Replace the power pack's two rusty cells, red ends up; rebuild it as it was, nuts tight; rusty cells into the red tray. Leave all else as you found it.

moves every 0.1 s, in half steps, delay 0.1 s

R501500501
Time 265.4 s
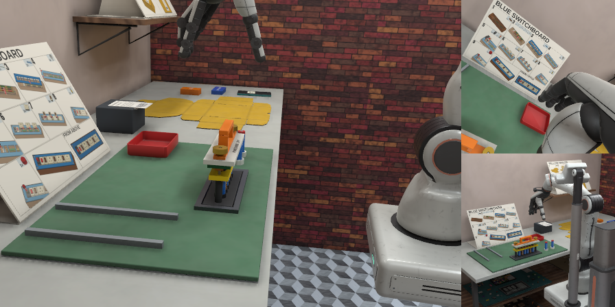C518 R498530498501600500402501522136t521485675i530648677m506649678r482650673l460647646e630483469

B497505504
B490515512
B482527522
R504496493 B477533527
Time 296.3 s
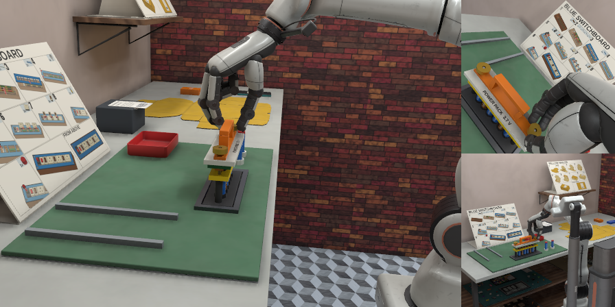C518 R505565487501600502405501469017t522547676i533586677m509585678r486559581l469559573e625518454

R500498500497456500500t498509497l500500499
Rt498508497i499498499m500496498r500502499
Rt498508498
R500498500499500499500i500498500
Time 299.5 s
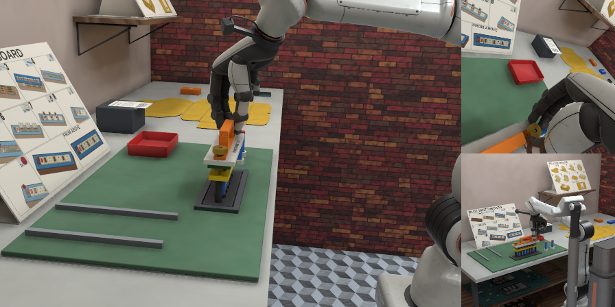C518 R504565487501600500440501580020t522546676i533588677m509587677r486557593l470556584e630518455

R501498501499426501500t502521493i499491497m500491496r500500496
R501498501500434503500t501522492i499491497m500490496r500500496l501501496
R501498501500438503500t501522493i498490497m500489496r500500496l501501496
R501498501500438503500t500520493i498491497r500500496
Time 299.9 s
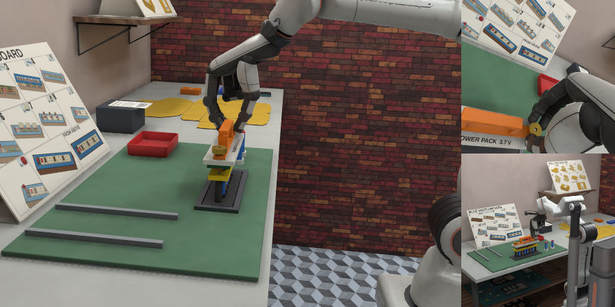C518 R505565487502600500408502539016t523549676i534586677m509586677r486557588l470556578e635519452

R501498501499438501500t500520494m499490497r499501496l500501497
R500496500499440501500t500518494i499492498m499491497r499501496l500501497
R500496500499440501500t500517495i499493498m500492497r500501496l500501497
R500498500499438501500t500515495i499494498m500493497r500501497l500501497
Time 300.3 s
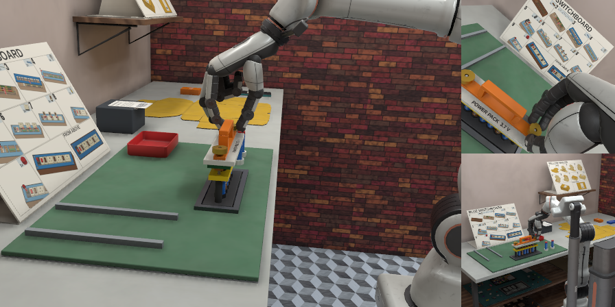C518 R505565487501600501400501493016t522548676i533586677m508586677r486558583l470558574e630518452

R500498500497434500500t499513496i499495498m500494497r500501497
R500498500499434499500t499512497i499496499r499502498l500501499
R500498500499456499500m500495498
R500498500497482500500t499512497r499502499
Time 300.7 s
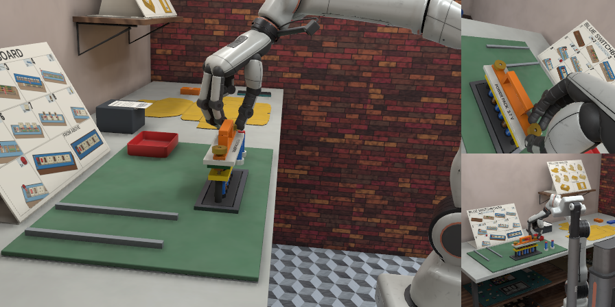C518 R505565487500600501413501452017t522547676i533586677m508586677r486560580l469559572e620518457

Rt499511497i499496499
Rt499510497i500497499m500496498
Rt499508497
R501498499501504499500t500503499i500499499m500498499
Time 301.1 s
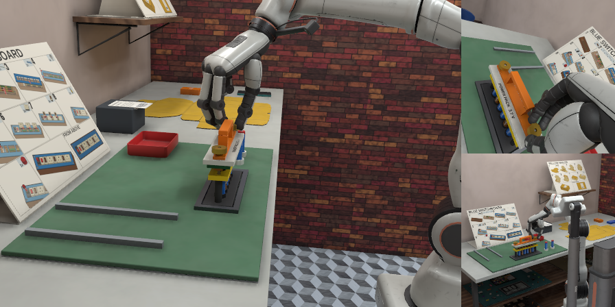C518 R505565487500600500413500450018t522547676i534586677m508586677r485560580l469559572e619518457

R501498499501510499500t500500501i500501500m500501500
R501498499500530500500t500499500
R501498499500552500500t500499499i500502500m500502500
R501500499500562500500t500499499i500503500m500503500
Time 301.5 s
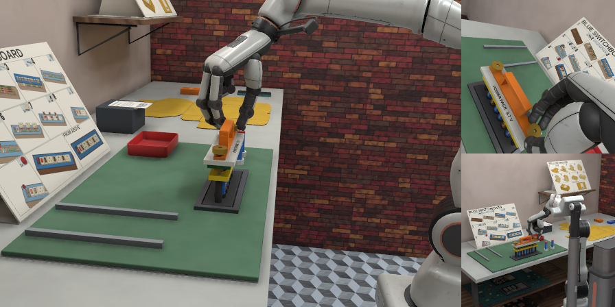C518 R505565487502600500403501477023t521544676i534588677m508588677r485560580l469559572e624518454

R501500499501564501500t501499500i499503500m500503500
R503498500501564501500t501499500i500501500
R503498500501562501500
R500500500501562501500t500499500i500500501m500501500r501500504l500498504
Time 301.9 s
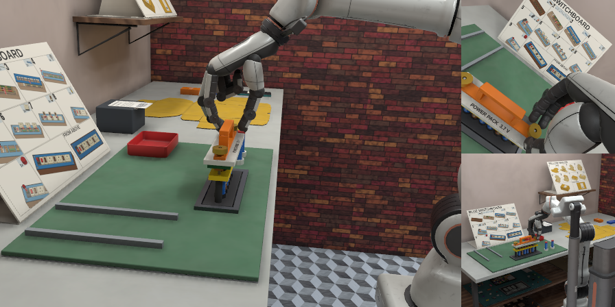C518 R505565487501600499402501518026t522543676i533590677m508590677r485560580l469559572e633518451

R500500500503562500500i500501500r501499506
R500500500501562499500t499499500i500501500r501499504l500498508
R500498500501566499500i500501500r500496506
R499498501503572500500r499497505
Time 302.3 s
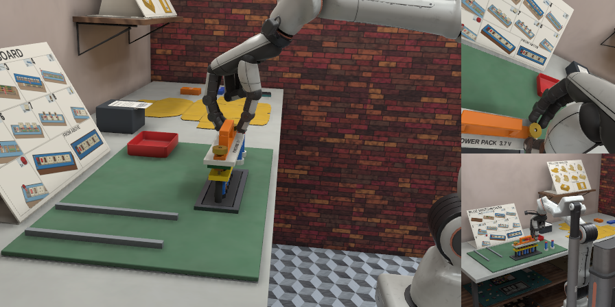C518 R505565487500600499426501567028t521542676i533591678m508591677r486557588l469556581e634519453

R499500501503578500500r499498505l501500502
R499500501501560499500r500500503l501500502
R499500501503526497500r500500503l501500502
hold
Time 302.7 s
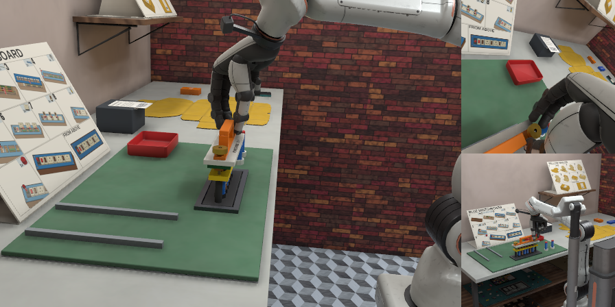C518 R504565487500600500453500588028t521542676i533591678m508591677r486556592l469556583e627518455

R501500501500500497500r500501502l501499501
Rl501499501
R501498501500500500500
Rt500504500i500496500m501496500
R503500500500498500500
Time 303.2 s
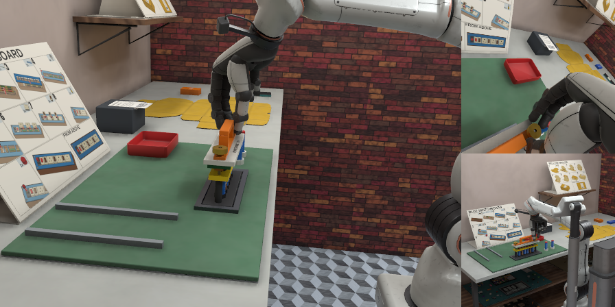C518 R504565487500600500453500589028t521542676i533591678m508591677r486557594l470556584e626518455

R503500500500496500500i500496500m500496500
R501498501500494500500t500502500i500499500m500499500
R500498500500472500500t501513496i499494498m499495498r500500497l500500497
R501500499500440500500t502524492i498489496m499490495r500500496l501500496
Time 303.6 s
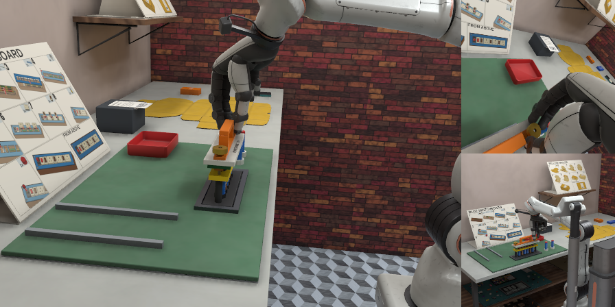C518 R504565487501600500445501583019t522546676i533586678m509587677r486557593l470556584e628518455

R503500500499426501500t502523492r500500496
R501498501500432503500i499490497m500490496r500500496l501501496
R501496501500434503500t501521493r500500496
R501498501499438501500r500501496l501501497
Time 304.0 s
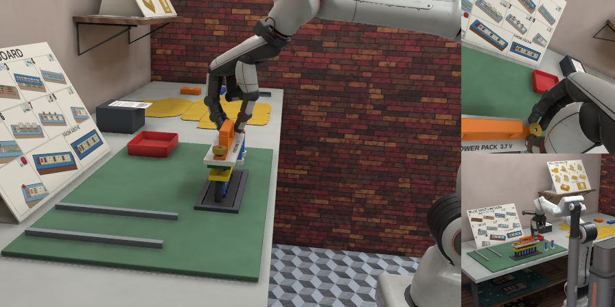C518 R505565487502600500413502549016t522548675i534586677m508586677r486557588l470556579e635519452

R501498501499440501500r500501496l500501497
R501498501499440501500t501519494i498491497r499501496l500501497
R500496500497440503500t501518495i498492498m500491497r499501496l500501497
R500496500499438501500t501517495m500492497l500501497
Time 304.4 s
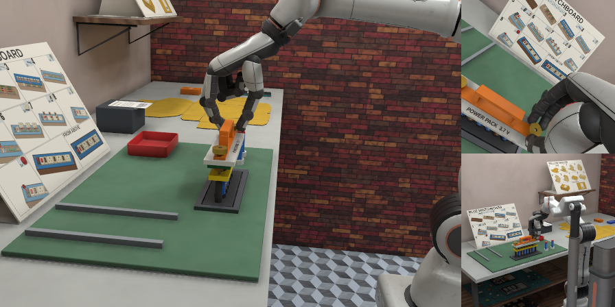C518 R505565487502600501400502504016t522548676i534585677m509586677r486558583l470558575e630518451

R501498501499434501500t501517495i499493498r500502498l500501498
R500498500499434501500t501515496i499494498m500493498r500502498
R500498500497446500500t501511497i499496498m500495498l500501499
R500498500499472499500t500510497r499502499
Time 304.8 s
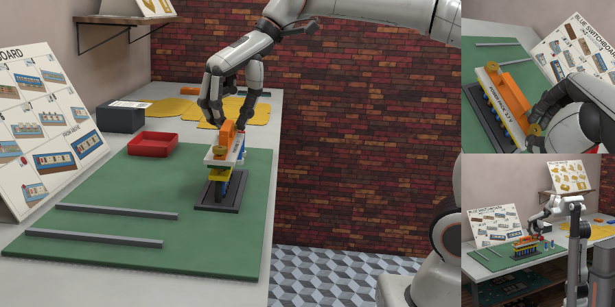C518 R505565487500600501410500457017t521547676i534585678m509586677r486560580l469559573e620518456

Rt500509497i499497499m500496498
hold
Rt500510497
R501498499500502500500t500506498i500498499m500498499
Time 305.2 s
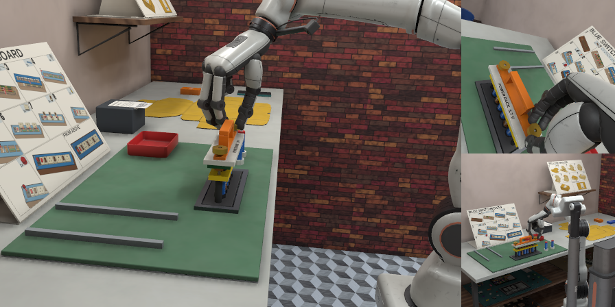C518 R505565487500600500413501451018t522547676i533586677m509586677r485561580l469560572e619518457

R501498499500506500500t500501500i500500499m500499500
R501498499500520500500t500499500i500501500m500501500
R501498499500544500500t500499500i500502500m500502500
R501498499500560500500t500498500i500503501m500502500
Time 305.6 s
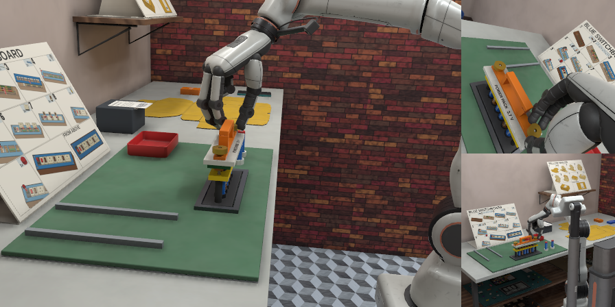C518 R505565487501600500406501467022t521544676i534587677m509588678r485561580l469560572e623518454

R503498500500564500500i500502500m500502500
R501500501501562501500t501499500
R501500499501560501500m500502500r500499501l500499501
R501500499503560500500t500499500i500501500r501497504l501498505
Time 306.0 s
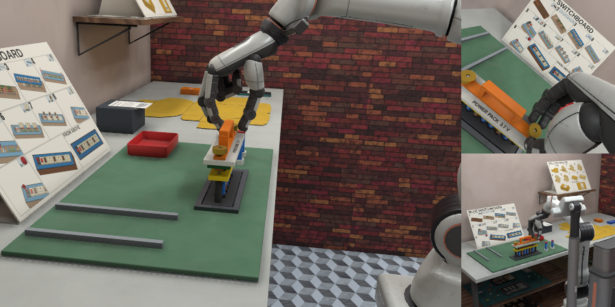C518 R505565487501600499401501514025t522543676i534589677m509590678r485561580l469559572e633518451

R500498500503560500500t500499500i500502500r501496505l500498504
R500498500503560500500r500498508l501498507
R501498501503562500500t500499500i500501500r500499507l500500505
R500500500501568499500i500501501m500501500r500499505l500501504
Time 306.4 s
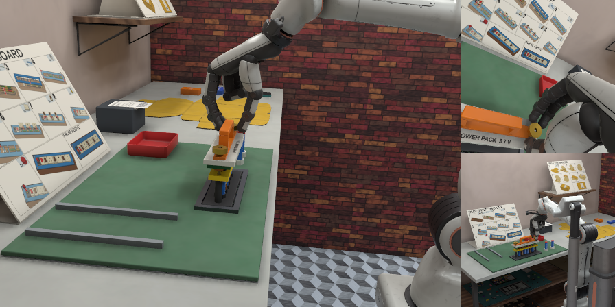C518 R505565487500600499418501557027t522542676i534591677m509591678r486557589l469557580e635519453

R499500501501576499500r500500503l501500502
R499500501501574499500r500500503l501500502
R499498501501544499500
R500500500503514497500r500501502l500499501
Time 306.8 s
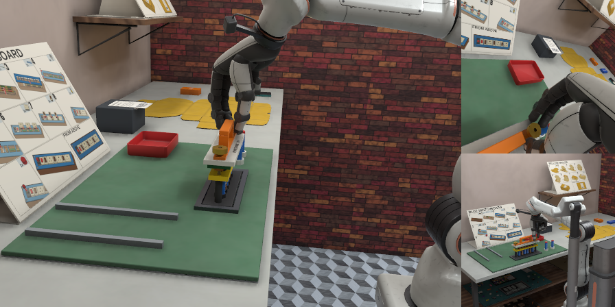C518 R505565487499600499453500588028t522542676i534592678m509592678r486556593l469557583e627518455

R501500501l500499501
hold
Rt500502500i500496500m500497500l501499501
R500498500500498500500t500504500i500495500m500496500
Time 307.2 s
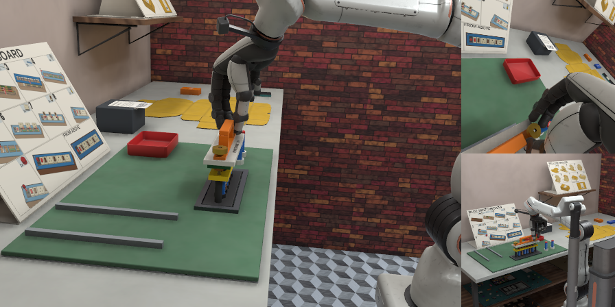C518 R505565487500600500454500589027t522542676i534591678m509591678r486557594l469556584e626518455

R500498500500494500500i500495500m500496501
R501498501500492500500t500503500m500497500
R501500501500486500500t500504499i500497499m500498499r500500499
R501500501500456500500t501513497i499493498m500494497r500500496l500500497
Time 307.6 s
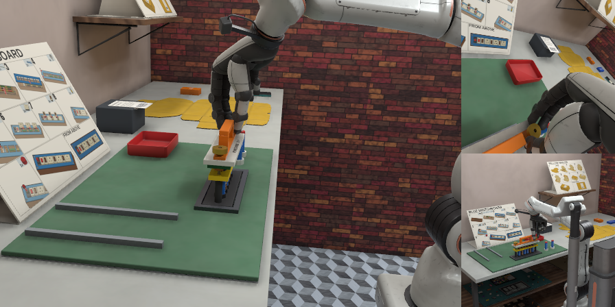C518 R504565487501600500444500583019t522546676i534586678m509587678r486557593l470556584e628518455

R503500500500430500500t501518494i498491497m500492496l501500496
R504498501499426501500t501518494r500500496l501501496
R503498503499434501500t501516495i499491497m500491497r499500496l501501496
R501498501500438503500t500514496r499500496
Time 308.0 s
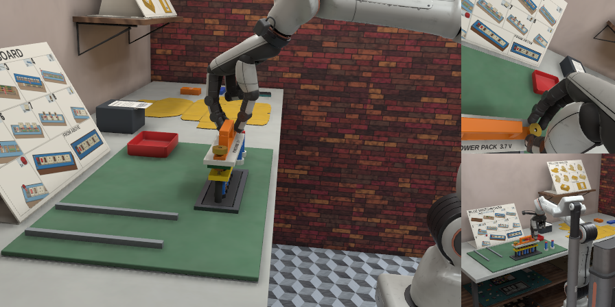C518 R505565487502600500410502543017t522547676i534585678m509587677r486557588l470557579e634519452

R501498501500440503500i499492498m499492498r500501496l500501497
R501498501497440503500t500514496i498493498m499493497r500501496l500501497
R501498501497438503500t500512496i498494498m500494497r500501496l500501497
R501498501499438501500t500510497i499495498m500495498r500501496l500501497
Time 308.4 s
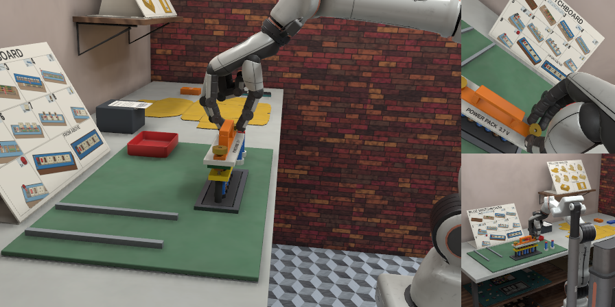C518 R505565487501600501400501503017t522547676i534584678m508586677r486558583l470558575e632518451

R501498501500438500500t499509498i499495499l500501497
R501498501497434500500r499502498l500501498
R500498500497434500500m500495498
R499498501497458500500t500508498i499496499m500496499r499502499
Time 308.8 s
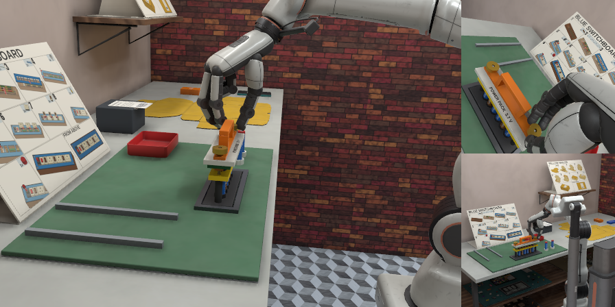C518 R505565487500600501412500453018t522546676i534584678m508586678r486560580l469559572e621518456

Rt500506498i500497499m500497499r500502499
R503498500499498499500t499505499i500498499m500498499
Rt499504499i500499499m500499499r500500501l501500501
R500498500t499503499
R500498500500504500500t500501500i500499500m500499500l500500501
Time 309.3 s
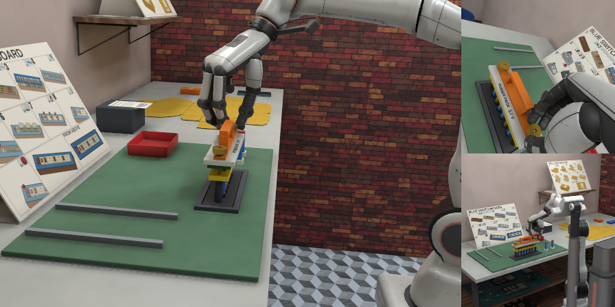C518 R505565487501600500413501450019t522546676i534585678m508587678r486561580l469559573e619518457

R500498500500510500500t500499500i500500501m500499500r500500499l500500499
R501498499500532500500t500499500i500501500m500501500l500500499
R501500499500554500500t500498500i500502500m500502500
R503498500500564500500t500498500i500503500m500503500
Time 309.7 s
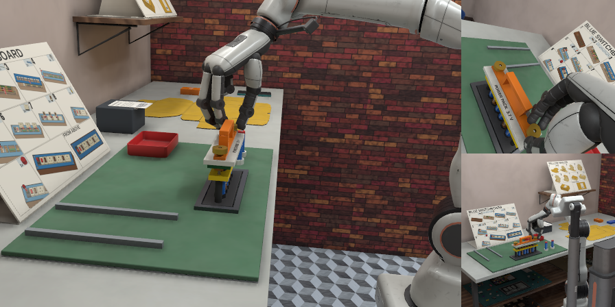C518 R505565487501600500406501466021t522544677i534586678m508588678r486560580l469559572e625518454

R503498500501564501500t500497500i500504500m500503500
R501500499501564501500t500499500
R501500499501562501500i500503500r500499502l500499502
R500498500501562501500m500501500r500496504l501498505
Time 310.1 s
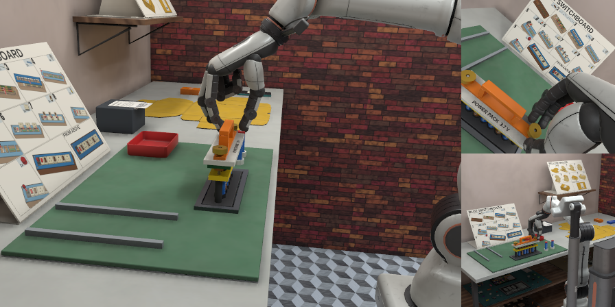C518 R505565487501600499401502514027t522541677i534590678m509591678r486560580l469559572e633519451

R500498500503562500500r500498508l502496506
R500498500503562500500r500499506l501498507
R500500500501564499500r500500504
R500500500501572499500r500500503l500501504
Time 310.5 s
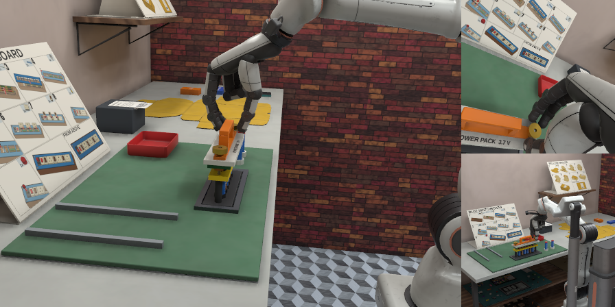C518 R505565487500600499418501558028t522542677i534592678m509592678r486557588l469556580e634519453

R500500500501580499500r500500503l501500503
R500498500501558499500t499500500r500500503
R499500501501524499500r500500503l501499502
Rr500500503
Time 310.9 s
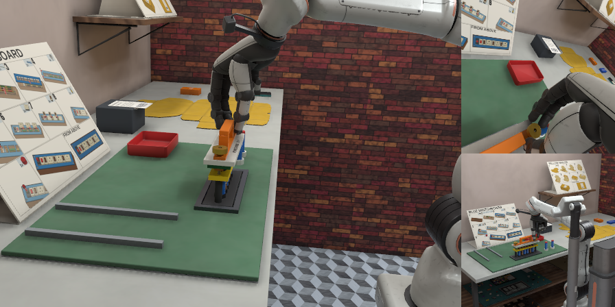C518 R505564487499600499454500589028t521542677i534592678m509592678r486557592l470556584e627518455

hold
Rt500501500i500497500m500499500
R501498499501498499500t500505500i500495500m500495500
R501498499501496499500
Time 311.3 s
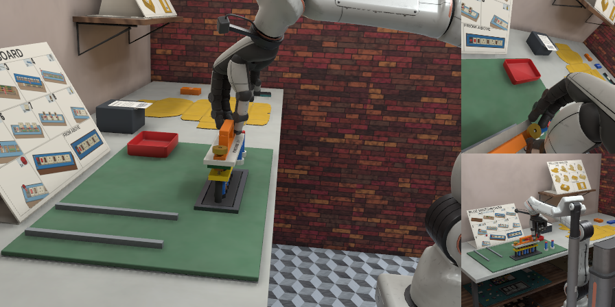C518 R504565487500600500454500589025t521543677i534589679m509590678r486557594l470555585e626518455

R501500499500494497500t500502499i499497499m500499499
R501500501499492499500t501508498i499495498m500497498r500500497l500501498
R501500501500468500500t501510497i499494498m500495498r500500496l501500496
R503498500500436500500t501512497i499493498m500494498r500500496l501501496
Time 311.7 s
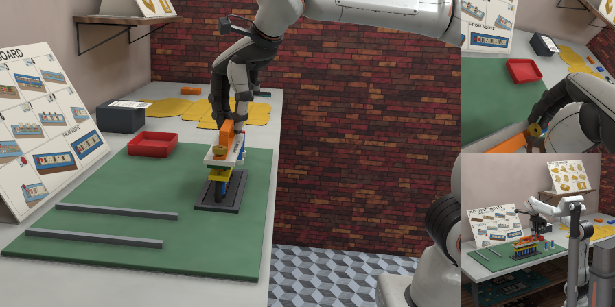C518 R504565487502600500447501585019t521546676i534586678m508588677r486557592l470556584e628518455

R503498500499426501500t501515496i499492498m500493498r500500496l501501496
R503498500500432503500t501516495r500500496l501501496
R503498500500436503500t501516495i498492498m500492497r500500496
R501498501499436501500t501514496i498493498m500493497r499501496l500501497
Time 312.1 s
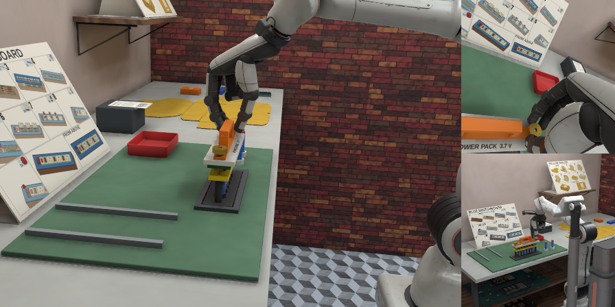C518 R505565487502600501412502547017t522548676i534585678m509587677r486557587l470557578e634519452

R501498501497438503500t500512497i499494498m500494498r499501496l500501497
R501498501497440503500t500510497m500495498r499501496l500501497
R501498501499438501500t500509497i499495498m500496498r500501497l500501497
R501498501499436501500t500508498i499496499m500496499r500502497
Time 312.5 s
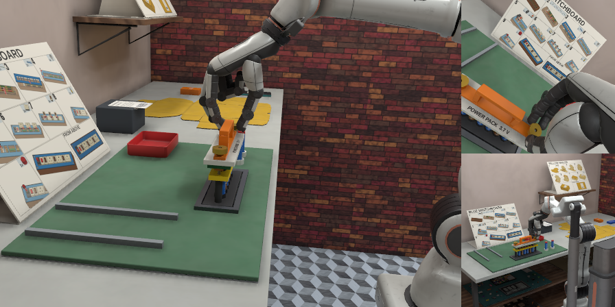C518 R505565487501600501400501501017t521547676i534585678m509587677r486558582l470558574e630518452

R501498501499434501500i499497499l500501498
R500498500499434501500t501510498i499496499r499502499
R500498500499452499500t501509498m500496498r499502499
R500498500499480499500
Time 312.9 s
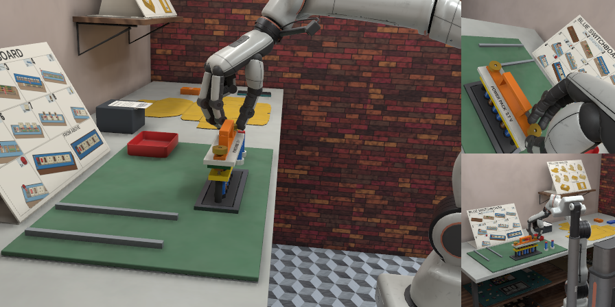C518 R505565487499600502411500455018t521547676i534585678m509587678r486560580l469559572e620518456

R500498500499496499500t500507498i500497499m500497499
Rt499506498m500498499
Rt499505498i500498499m500499499
R501498499500502500500t500503500i500499500m500499500
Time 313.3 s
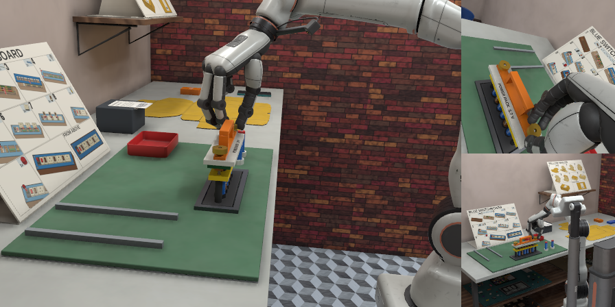C518 R505565487500600501413501451019t522546676i534585678m509587678r485561579l469559572e619518457

R501498499500506500500t500501500i499500500m500499500
R501498499500524500500t500499500i500501500m500501500
R501500499500548500500t500499500i500502500m500502500
R503498500500562500500t500498500i500503500m500503500
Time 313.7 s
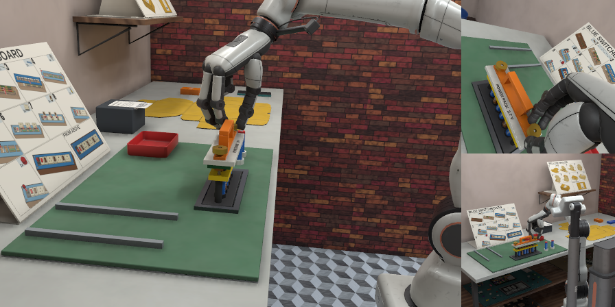C518 R505565487501600501407501462021t522544677i534586678m509588678r485561579l469559572e624518454

R503498500500566500500t501497500i500504500m500503500
R500500500501564501500m500501500
R500500500501562501500i500502500r500499501l500499501
R501498499501562501500t499500500r500498506l501498505
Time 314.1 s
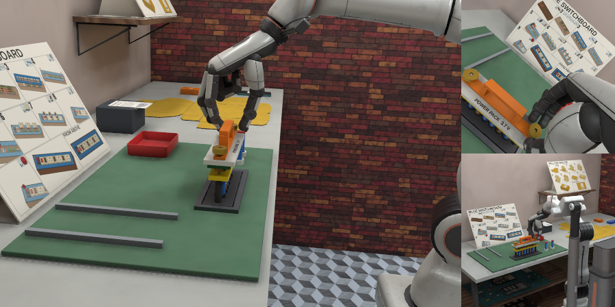C518 R505565487502600500401502510028t522542677i534590678m509591678r485561579l469559572e633518451

R501498501503562500500t499500500i500501500m500501500r501498505l500498504
R500498500503562500500r501498509l501498508
R500500500503562500500
R500500500503570500500r499499506l501500504
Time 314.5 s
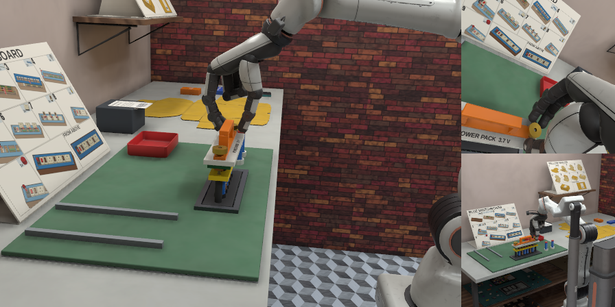C518 R505565487501600499416501554028t522541677i534591678m509592678r487558588l469556580e634519453

R499500501501578499500r499500503l501500502
R499498501501568499500r500500503l500500502
R499498501501534499500r500500502l500500502
Rl500499502
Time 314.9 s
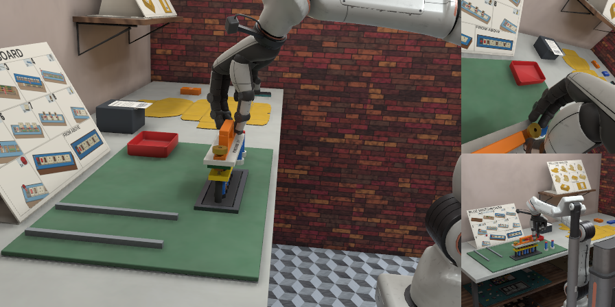C518 R504564487499600500453500588029t521541677i534591678m509592678r486557593l469556583e627518455

R501500501
hold
Rl501500500
Rt500503500i500498500m500498500
Rt500505500i500495500m500495500
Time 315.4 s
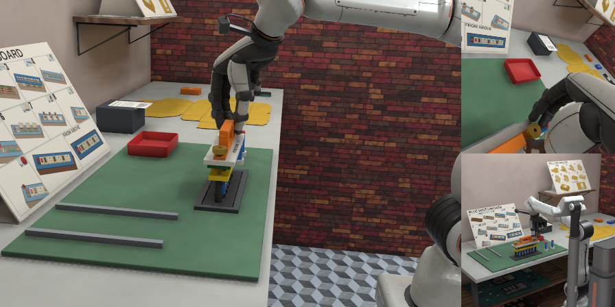C518 R505565487500600500453500588026t522543677i534590678m509591678r486557594l470555585e626518455

R501500501500498500500
R500500500500494500500t500504499i500498499m500499499
R500500500500488500500t501511497i499496499m500496498r500500497l500501497
R501500501500462500500t501518495i498493498m500492497r500500496l501500496
